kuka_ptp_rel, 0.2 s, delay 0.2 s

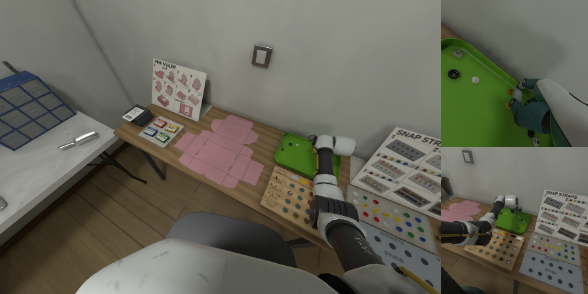R joints 36 15 55 7 -54 10, 614 -400 833, 0 1 -100, 96 -29 -1, 0, tips 33 78 95, 29 110 121, 5 40 64, -10 38 59, -22 38 55. Torso joints 404. Base. Camera 70 11 1498, 58 13 -80, 20 -98 0

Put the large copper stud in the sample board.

PTP_REL {A1 0.15, A2 -0.18, A3 -1.00, A4 -0.15, A5 0.86, A6 -0.03}
